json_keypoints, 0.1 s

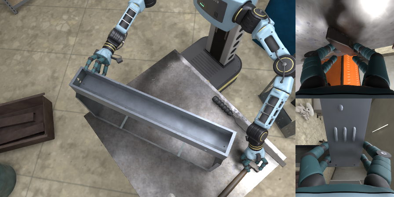R 822 -21 359, 90 45 0, -1 0 100, 73, tips 19 -42 131, 19 47 131, -19 47 131, -19 -42 131. L 469 722 30, 28 48 -83, -86 51 1, 41, tips 19 28 131, 19 -29 131, -19 -28 132, -19 28 131. Camera 862 590 1276, -16 -36 -92, -79 61 -10
{"right": {"points": [714.8, -74.4, 358.3, 822.6, -21.1, 312.6, 822.0, -20.9, 405.2], "thumb": [18.5, -41.8, 131.2], "index": [18.6, 47.1, 131.4], "middle": [-18.6, 46.9, 131.4], "ring": [-18.6, -42.0, 131.4]}, "left": {"points": [435.9, 664.6, 129.8, 443.2, 737.8, 30.3, 495.3, 707.0, 29.9], "thumb": [18.9, 28.0, 130.9], "index": [18.6, -28.7, 130.9], "middle": [-18.6, -28.0, 131.6], "ring": [-18.6, 28.5, 131.0]}}

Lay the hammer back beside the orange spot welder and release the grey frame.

{"right": {"points": [715.4, -74.2, 356.0, 822.7, -20.5, 316.9, 822.6, -20.2, 394.7], "thumb": [18.5, -28.8, 130.2], "index": [18.6, 18.4, 128.8], "middle": [-18.6, 19.3, 129.4], "ring": [-18.6, -21.5, 129.4]}, "left": {"points": [452.1, 691.4, 126.3, 464.2, 766.5, 28.8, 514.7, 734.6, 28.9], "thumb": [18.8, 27.5, 130.8], "index": [18.6, -27.9, 130.8], "middle": [-18.6, -28.5, 131.2], "ring": [-18.6, 27.5, 132.0]}}
